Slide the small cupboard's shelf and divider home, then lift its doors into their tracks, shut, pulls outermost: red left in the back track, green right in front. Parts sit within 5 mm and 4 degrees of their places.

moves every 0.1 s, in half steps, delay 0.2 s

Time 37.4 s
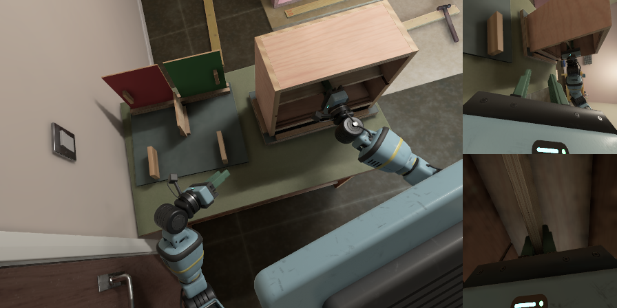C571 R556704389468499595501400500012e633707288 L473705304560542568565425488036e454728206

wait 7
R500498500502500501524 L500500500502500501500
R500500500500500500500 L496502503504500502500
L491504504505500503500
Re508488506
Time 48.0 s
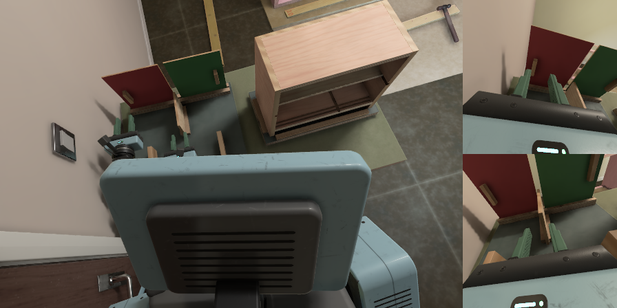C571 R427728349479527594598501521036e514717281 L387700354481519596598499520036e425729240

hold
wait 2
R501506516
R499512534500502500500
R498516552
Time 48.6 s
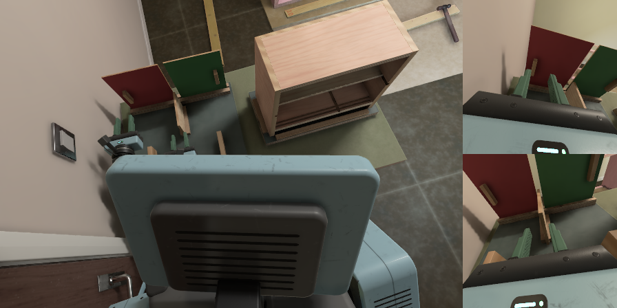C571 R427728349479527594598501521036e514717282 L387700354481519596598499520036e425729240

R496516560498502500500
R494512560
R492506554
R491502546
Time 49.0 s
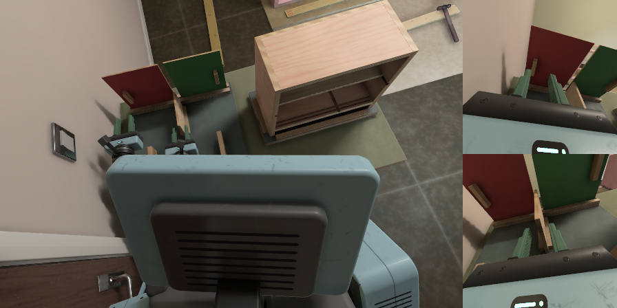C571 R427731360481527594598501519036e509711284 L387700354480519596598499520036e425729241

R495502536
R497502520
hold
hold
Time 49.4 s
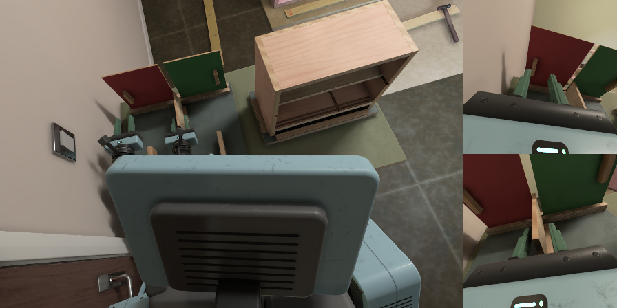C571 R425732369481528594598501519036e505705286 L387700354480519596598499520036e425729240

hold
R500500500500500500464
hold
hold
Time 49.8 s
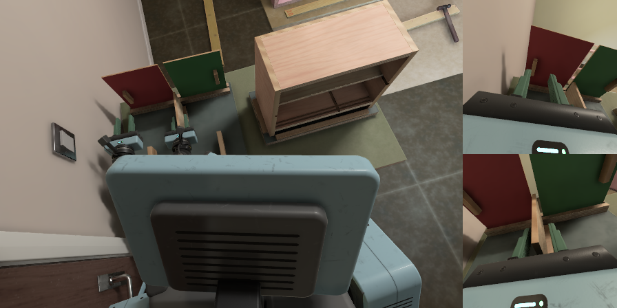C571 R425732370481528594598501520031e505705286 L387700354481519596598499520036e425729240

hold
hold
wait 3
R500484498502498500500
R502466494502494500500
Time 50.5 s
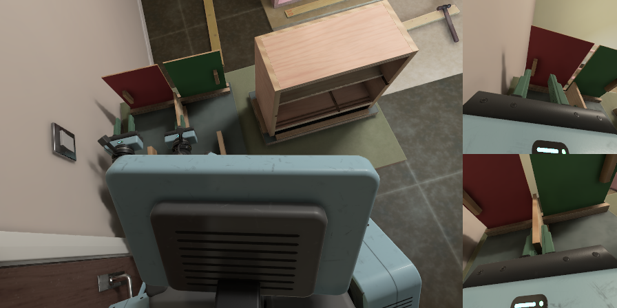C571 R425732369481528594598501520008e505705286 L387700354481519596598499520036e425729241

R505448484504492502500
R511440472506488500500e549526516
R526456451508492502500e558538508
R538474431510498504500e560550492
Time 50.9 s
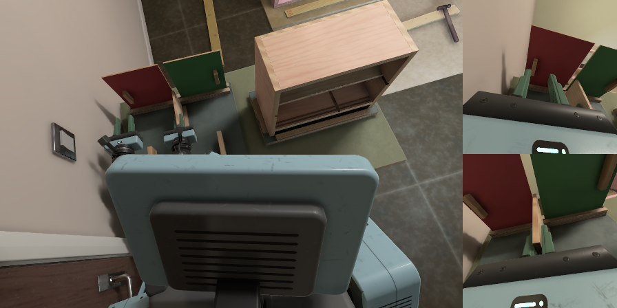C571 R426722366476525594597501525008e512710288 L387700354481519596598499520036e425729240

R547486414512500504500e561558478
R553484406514500504500e563554474
R561488410512500504500e565548472
R569492416512502504500e569544472
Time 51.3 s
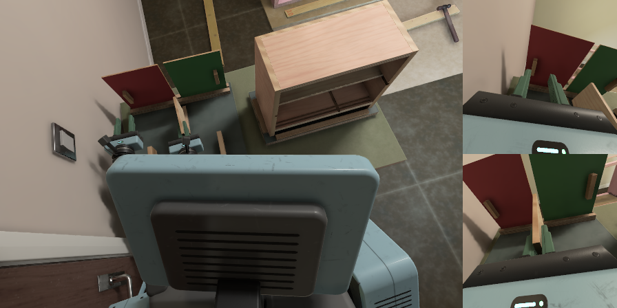C571 R434718352474518595596501527008e525721285 L387700354481519596598499520036e425729240

R580496421510502504500e575540474
R588500429508502504500e583534475
R594502441508500502500e589528477
R596504449508500502500e593520477
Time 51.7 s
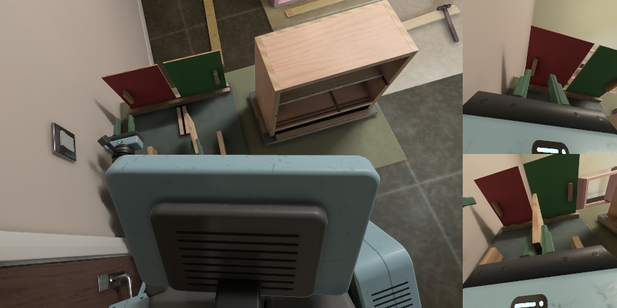C571 R450717334474511596596501526008e542729280 L387700354481519596598499520036e425729240

R601508453e597514477
R603508455504502502500e601506475
R609512461504504500500e605498475
R607512467504502500500e607488477
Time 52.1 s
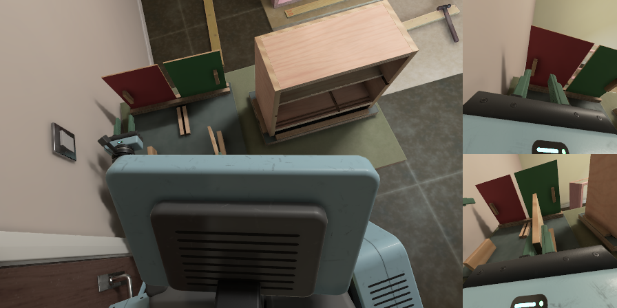C571 R474718321473506596596501527008e563732275 L387700354481519596598499520036e425729240

R607512481504502502500e613474480
R610516493e618460484
R612518504e618446490
R611518515e614434492
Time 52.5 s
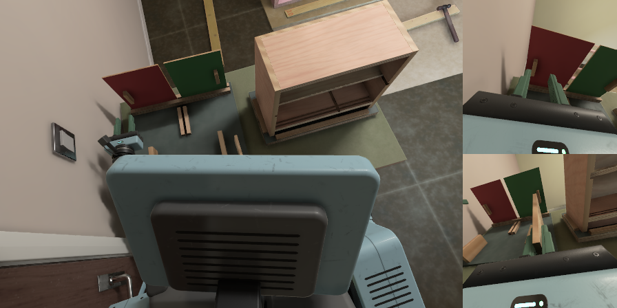C571 R494720316473504596596501527008e587727270 L387700354481519596598499520036e425729240

R609514521e606422495
R609508523498502500500e600408497
R613502526496502498500e594394499
R611494527494502498500e586382499
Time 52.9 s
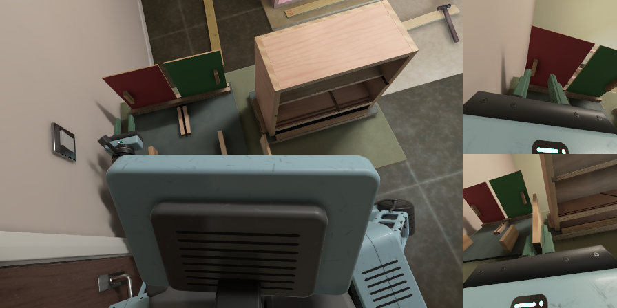C571 R517723319473504596596501527008e611710269 L387700354481519596598499520036e425729240

R609488531492502498500
R607480531490500496500
R605476531490500496500
R607472531490502496500
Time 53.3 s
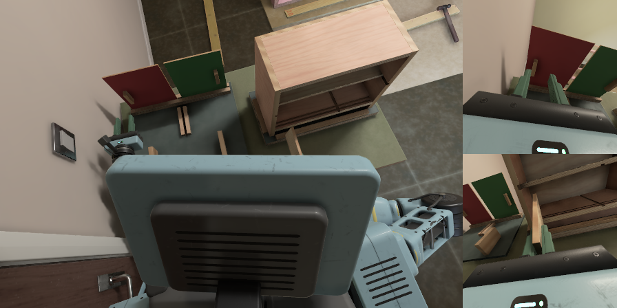C571 R543721326474511596596501527008e627683269 L387700354481519596598499520036e425729240

R605474533490502496500
R605474533490502496500
R607472533490502498500
R603472533490500498500
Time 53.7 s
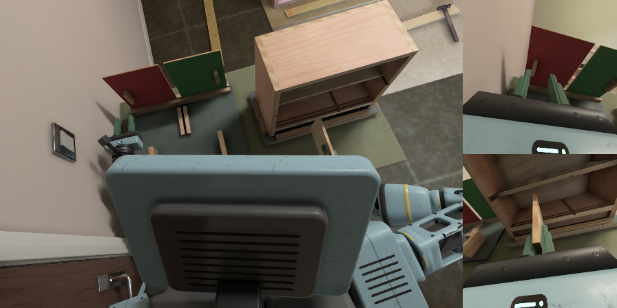C571 R563716332474519595596501526008e632650267 L387700354481519596598499520036e425729240

R585478539492500498500
R563484546494502498500
R532492557496502498500
R506498560
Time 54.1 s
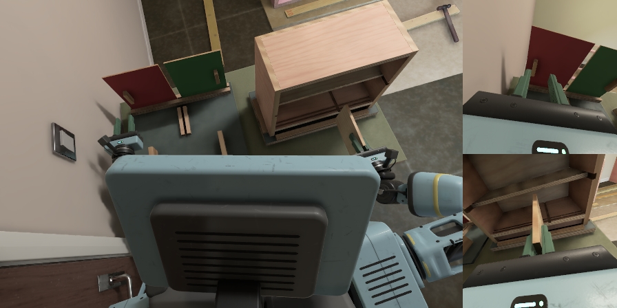C571 R583711341474526593597501526008e629632263 L387700354481519596598499520036e425729240

R494500552
R491500540
R493500522
hold
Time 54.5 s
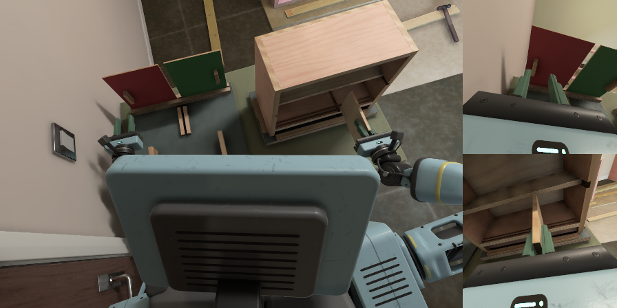C571 R584711352475527593597501526008e630637265 L387700354480519596598499520036e425729240

hold
hold
hold
hold
hold
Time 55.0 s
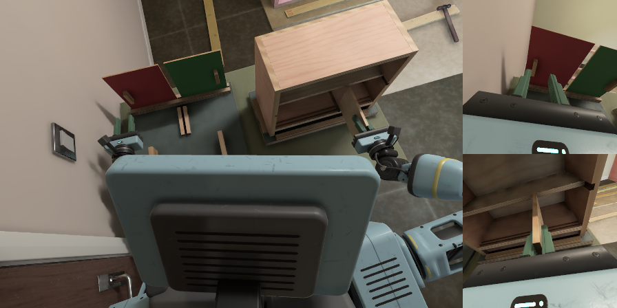C571 R583711353475527593597501526008e630637265 L387700354481519596598499520036e425729240

R498502502500498500500
R496504504
R492506504500498498500
R490506504
R492506504500498498500
R496508502
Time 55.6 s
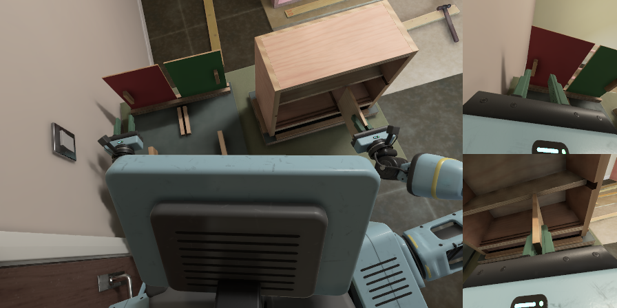C571 R582712354474528593596500527008e631639266 L387700354481519596598499520036e425729240

R498508500
R498504500
hold
R496500500
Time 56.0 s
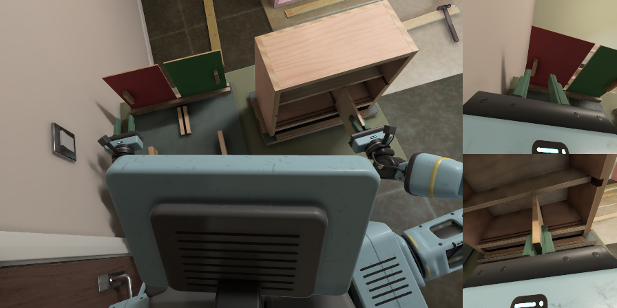C571 R581714354474528592596500528008e631641266 L387700354481519596598499520036e425729240

R496502502
R498504504
R500504506500498502500
R500502506
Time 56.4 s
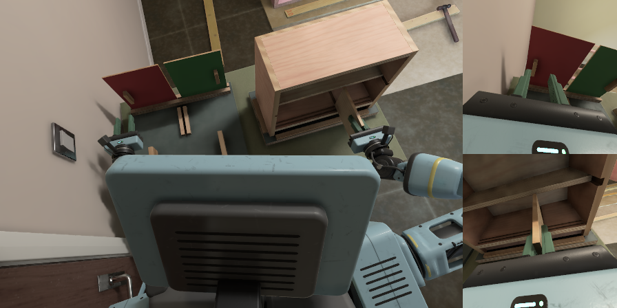C571 R581714355474528592596499527008e631642266 L387700354481519596598499520036e425729240

R498502506
hold
R498500502500500498500
R496500500
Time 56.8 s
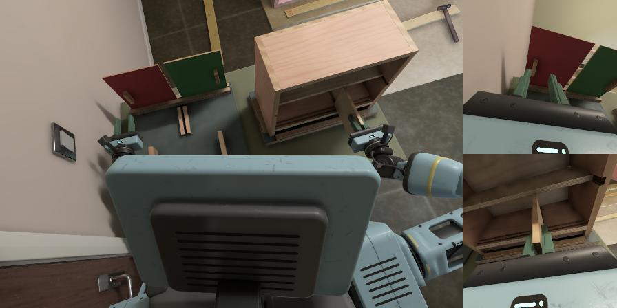C571 R581715356473527592596500528008e631643266 L387700354481519596598499520036e425729240

R496500504
R498500508
R498500508
hold
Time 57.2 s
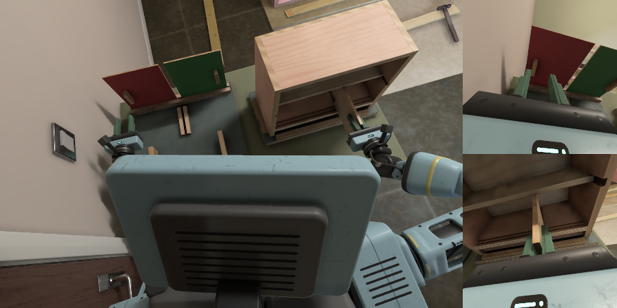C571 R580714356474527593596499527008e631644267 L387700354481519596598499520036e425729240

hold
R500500500
hold
R498500508
R495500520
R491500532
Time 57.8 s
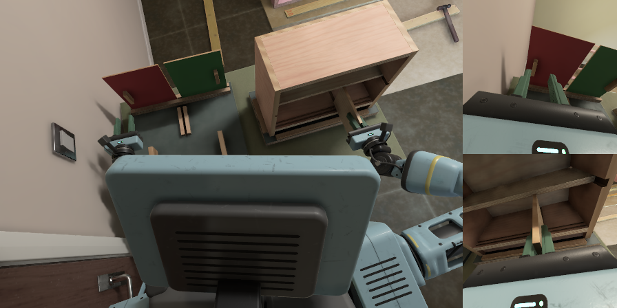C571 R580714358474527592596499528008e631645267 L387700354481519596598499520036e425729240

R487500544500500502500
R486500550
R486502552
R484502551
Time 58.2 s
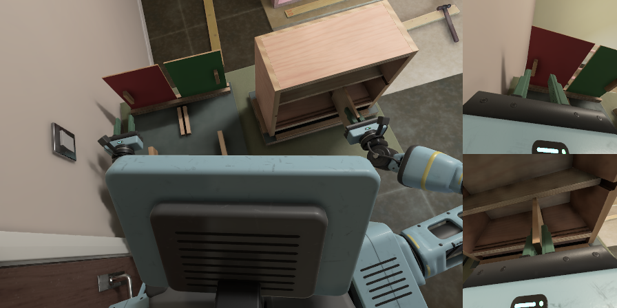C571 R578714365474528592596499527008e631652269 L387700354480519596598499520036e425729240

R484502551
R484502551
R484502553
R484502553498498500500
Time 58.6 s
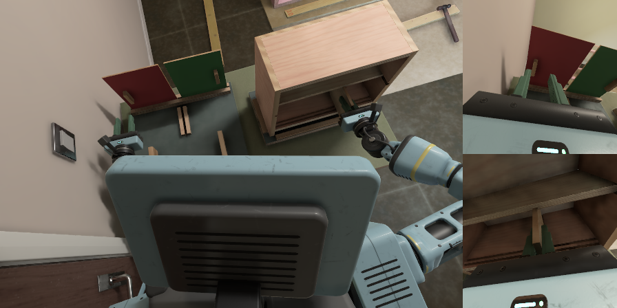C571 R575714377474527593596499527008e630665271 L387700354480519596598499520036e425729240

R484502553
R485504544
R487504534
R491502524
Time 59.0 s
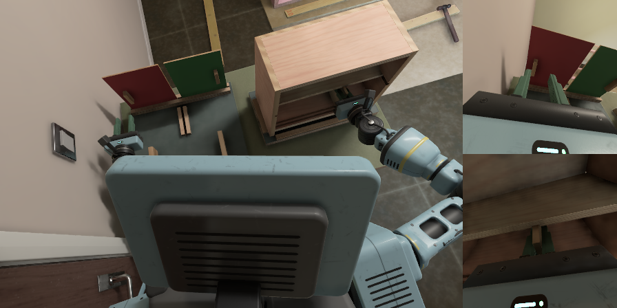C571 R572714387474527593596499527008e626676276 L387700354480519596598499520036e425729240

R492502514
R494502508
hold
hold
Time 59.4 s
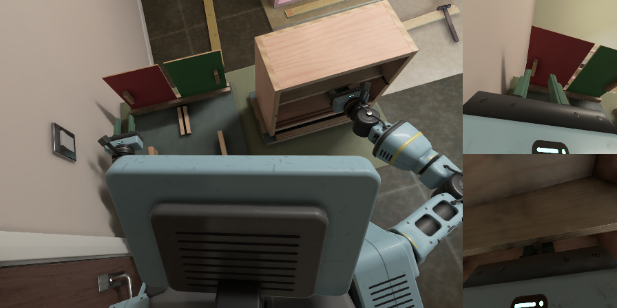C571 R571714392474527593596499527008e624678278 L387700354481519596598499520036e425729240

hold
R498502502500500500500
hold
hold
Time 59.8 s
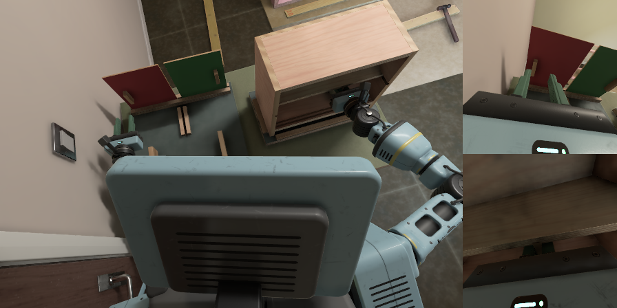C571 R571714392474527593596499527008e624678278 L387700354481519596598499520036e425729240

hold
R500500500
hold
hold
hold
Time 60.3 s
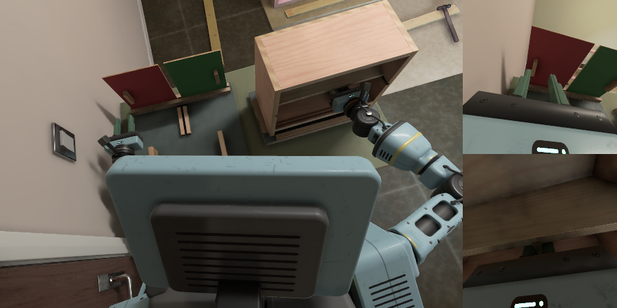C571 R571714392474527593596499527008e624678278 L387700354480519596598499520036e425729240

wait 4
R500500500500500500528 L498500504498498500500
R500500498 L494498508
R502500488498498500500 L489496516496496502500
R507502472 L485494522492494502500
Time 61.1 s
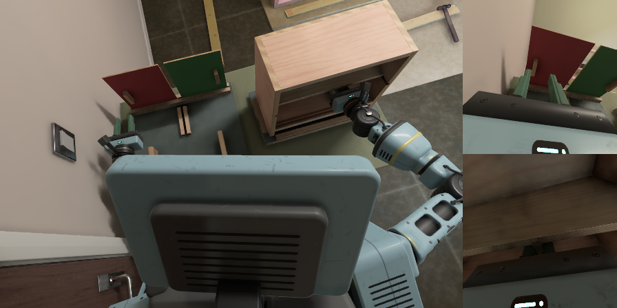C571 R571714392474527593596499527024e624678278 L386700355480520596598499521036e425728241

R518500445498500502500 L483490529490492502500
R528500421500502502500 L483492533488492500500
R527496407 L485490534488492500500
R521496401 L489488534488494500500
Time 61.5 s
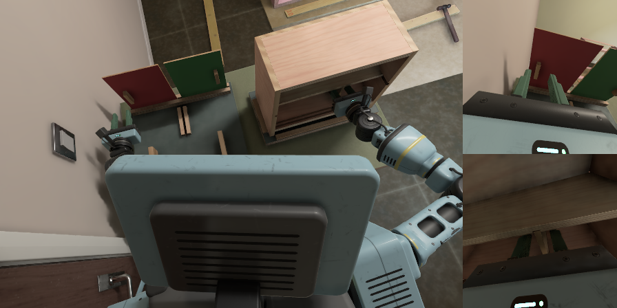C571 R574714383474528592596500527036e629669272 L383699360475525594597502525036e424723249

R505496406502498502500 L493486534488496498500
R485498414e498442492 L497486534488498496500
R454500431504500502500 L501484534488502496500
R426500448506502502500 L505482532488504496500
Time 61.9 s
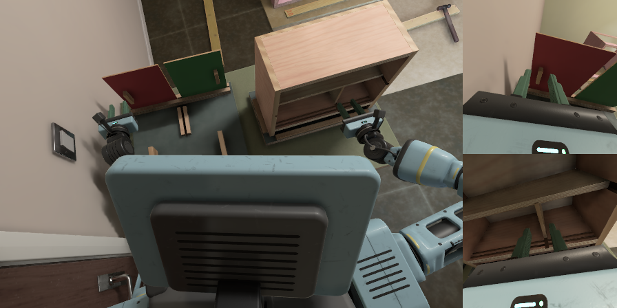C571 R576714363473527592596500528036e631648269 L381696368472533590596504528036e423715257

R407506461506502502500 L507486530488506494500
R399504469506500502500 L509488526492508492500
R397502471506498502500 L509492520494510492500
R397502469506498502500 L508498514496510492500
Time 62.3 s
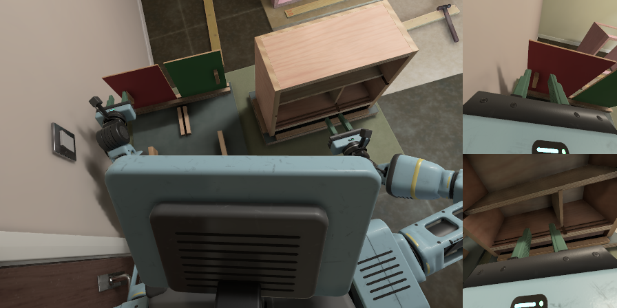C571 R560714352474523594596501527036e631663270 L383693374477542588597502525036e420706264

R395502469506500502500e458634509 L508502512500510492500
R393502471506500502500 L508508510502512492500
R393500473506498502500 L506512508504512494500
R393498473 L504516506508510494500
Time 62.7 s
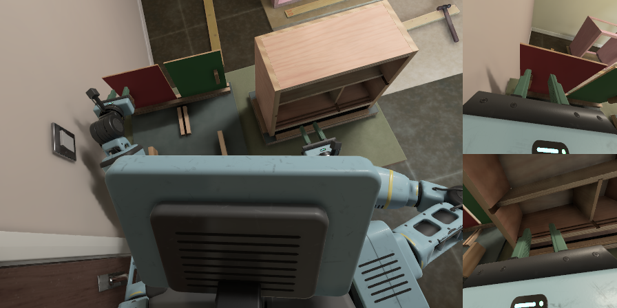C571 R535714345473517595596501527036e622692271 L385693378487544589599497516036e418704265

R393496477e407602521 L502524504510508496500
R393494481502500500500e399588525 L498524502512506498500
R393492485e391574527 L494528500512504500500
R392490489498498498500e387562528 L492526498514500500500
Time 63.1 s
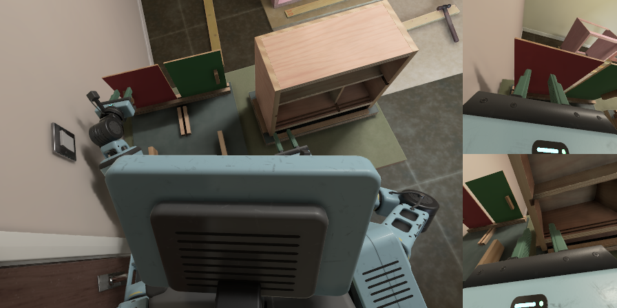C571 R513714340473515595596501527036e603714275 L386697379494539592599493509036e417706263

R392490501496498498500e383546530 L492528498514498502500
R396490515e385530532 L490528498512496504500
R407490537498502500500e395514535 L488526496512494506500
R420496559e411500537 L488526494510492506500
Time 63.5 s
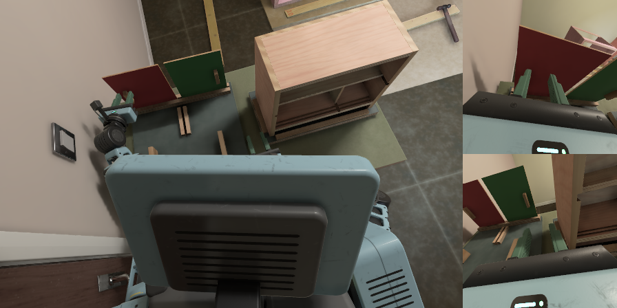C571 R493712340473517595596500527036e578725282 L384702379494530595599492509036e418711259

R438496580498502500500e431486538 L488524494510492506500
R453498594e445478540 L488524494510492508500
R463502599500502500500e453474537 L488524492508492508500
R467504601500504500500e453472535 L490520492506492506500
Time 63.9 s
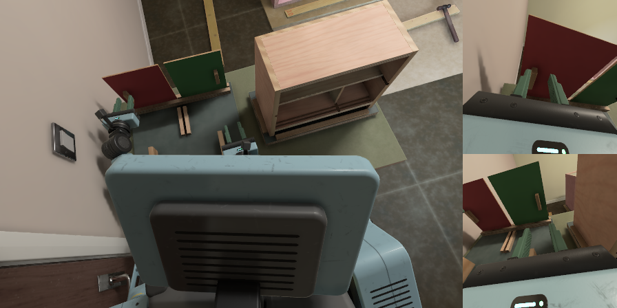C571 R477711354475518595597501525036e562723290 L381708378487522597599496514036e419715256

R469500601e451468536 L492512494504494504500
R471502601500504502500e451468534 L496508496502496502500
R473502597e449466532 L498504498
R475502589500502500500e451464528
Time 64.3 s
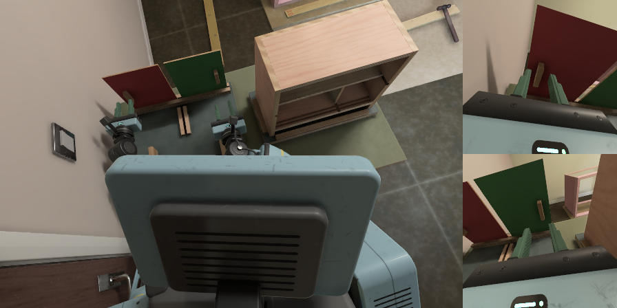C571 R469711375477518596597500523036e550716298 L379711376481518597598499519036e420718254

R482500569500502500500
R489502544
R497502522
hold
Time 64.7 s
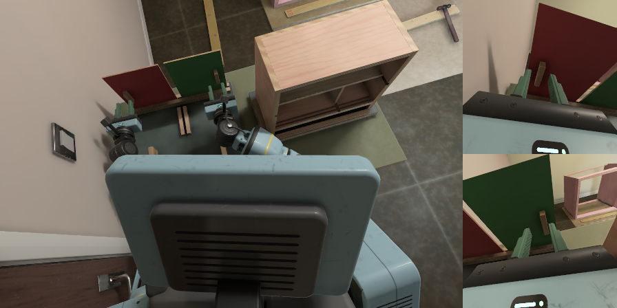C571 R463711392479518596598501521036e541710302 L379712376481518597598499520036e420718254

hold
hold
hold
hold
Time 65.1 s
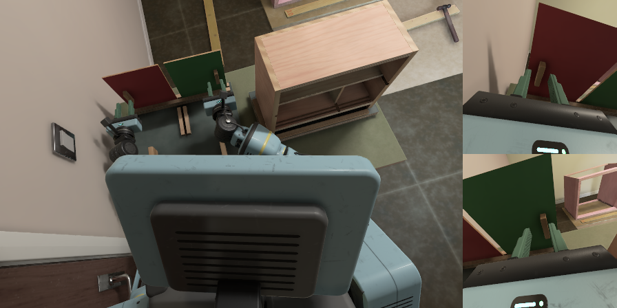C571 R463711394479518596598501521036e541710302 L379712376481518597598499519036e420718254

hold
R502508514 L498508514
R503516530502500500500 L497518528
R503522546 L497526542498498502500
R502524550 L495526546
R501516542 L497518540
